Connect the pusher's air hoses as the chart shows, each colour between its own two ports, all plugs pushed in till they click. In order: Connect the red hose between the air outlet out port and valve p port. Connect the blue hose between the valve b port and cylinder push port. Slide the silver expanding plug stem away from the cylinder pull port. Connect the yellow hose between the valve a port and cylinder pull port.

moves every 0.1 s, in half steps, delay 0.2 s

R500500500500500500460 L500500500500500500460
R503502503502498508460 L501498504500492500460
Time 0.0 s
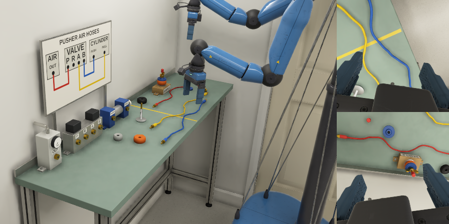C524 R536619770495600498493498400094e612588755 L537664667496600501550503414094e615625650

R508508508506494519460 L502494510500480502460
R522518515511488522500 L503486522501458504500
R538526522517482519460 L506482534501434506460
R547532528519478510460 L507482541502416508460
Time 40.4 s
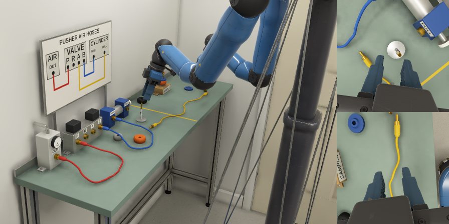C524 R555664733491594534589523460030e604627649 L486663660470595492473500596031e539612593

R514498514502508498500 L505500505
L502500500
R500498500
hold
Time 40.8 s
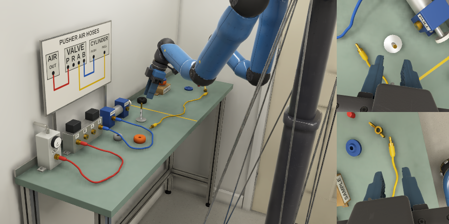C524 R561664740495594534584522451030e603627652 L488663663471595491469500595031e539610596

hold
hold
hold
L496508498
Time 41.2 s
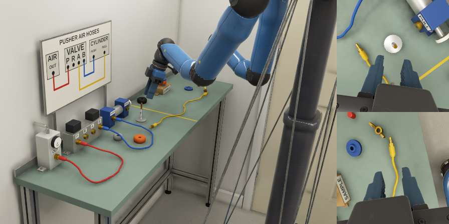C524 R561664740495594535584522451030e603627652 L488663663471595491469500595031e539610596

L492516497
L483528496
L477540495
L473546493
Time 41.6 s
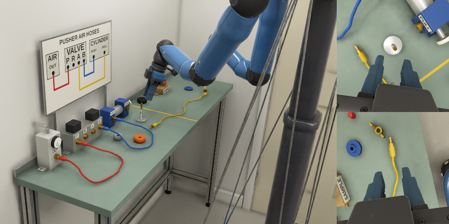C524 R561664740495594535584522451030e603627652 L487665663471595491470500595031e539610596

L475544495
L483534496
L489520495
L496508498
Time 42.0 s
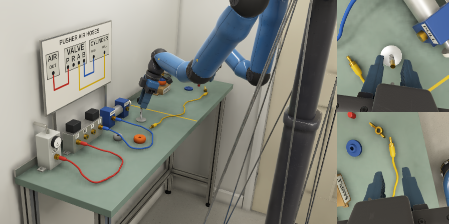C524 R561664740495594535584522451030e603627652 L482675661471595491469500595031e536608597

hold
L500500500
R500500500 L500500498500500500470
hold
hold
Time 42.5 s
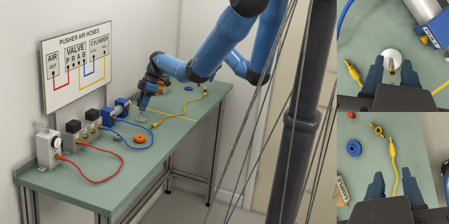C524 R561664740495594535584522451030e603627652 L481677661471595491469500595031e535608597

hold
hold
hold
hold
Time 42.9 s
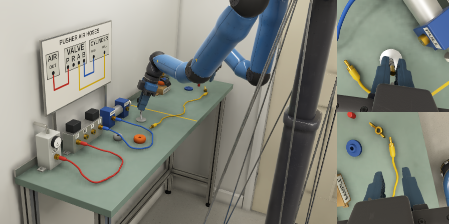C524 R561664740495594535584522451030e603627652 L480677661471595491469500595009e535608597

hold
L500494500
L500490498
L497490490
L492490481
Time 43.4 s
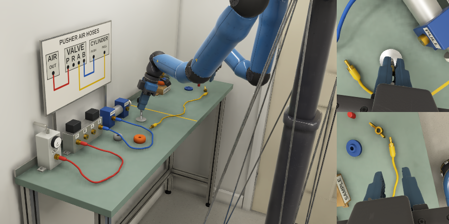C524 R561664740495594535584522451030e603627652 L481677661471595491469500595009e535608597

L488494469
L486498463
L488500467
L491502475
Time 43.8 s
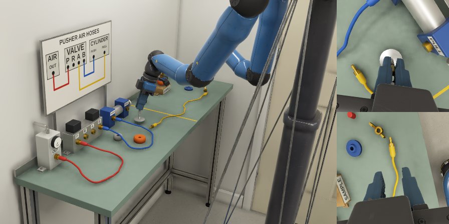C524 R561664740495594535584522451030e603627652 L479675657471595491470500595009e536610594

L494508487
L498508496
L500504500
L500502500
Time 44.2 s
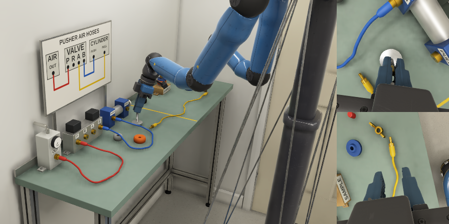C524 R561664740495594535584522451030e603627652 L477676652471595491469500595009e536613589

hold
hold
L502500500500500500522
hold
hold
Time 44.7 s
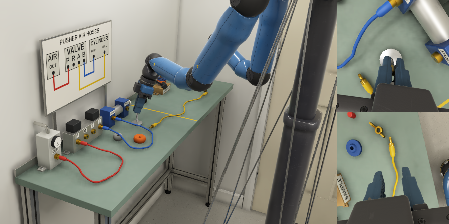C524 R561664740495594535584522451030e603627652 L477677652471595491469500595009e536613590

L500500500
hold
hold
L500496500
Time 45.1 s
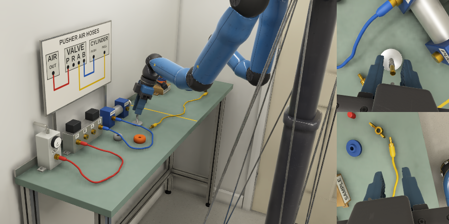C524 R561664740495594535584522451030e603627652 L477677652471595491469500595031e536613590

R500492500 L504484502
R500488500 L508468503
R500490500 L517444504
L523432505
L527446505500496500500
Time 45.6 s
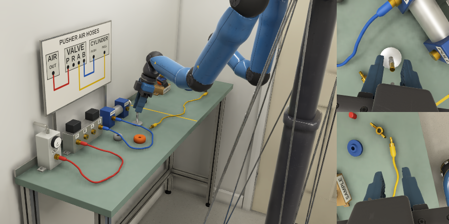C524 R561663740495594535584522451030e603626652 L478674652471595491469500595031e537613589

L531470504502492500500
L532488500506484499500
L536498498510474501500
L538500496512468501500
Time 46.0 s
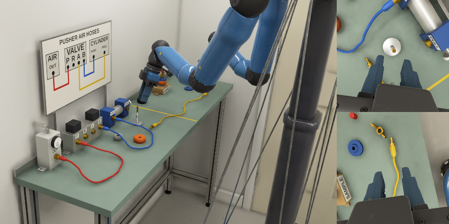C524 R561663740495594535584522451030e603626652 L483662653471595491467499594031e539614589

L535500492512466501500
L535500492514464502500
L537500492514464502500
R500502500 L535500492514466500500
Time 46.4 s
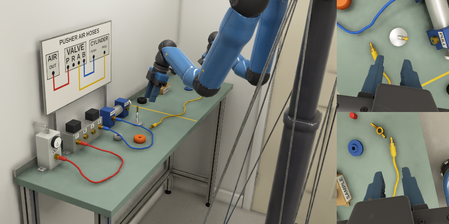C524 R561663740495594535584522451030e603626652 L490662653472596493450492586031e543617586

R500504500 L533502492514466500500
R500506500 L533504492514466500500
R500506498 L533504492512468501500
R502504498 L525504493510474501500
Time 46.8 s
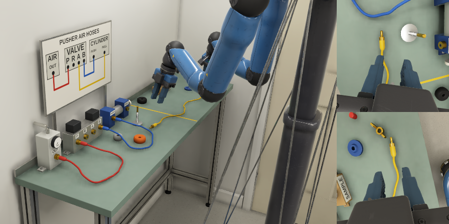C524 R561663740495594535584522451030e603626652 L498662651472596496429482568031e547619581

R502502500 L516502496506484501500
L508500499502492502500
L502500500500498500500
L500500500
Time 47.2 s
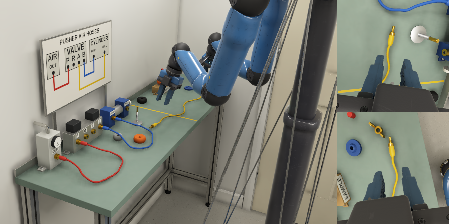C524 R561664740495594535584522451030e603627652 L504663649472596498416476548031e550621578

hold
hold
R499510506498500498496 L496512498496500498496
R500526514497500494500 L492528497492500497500
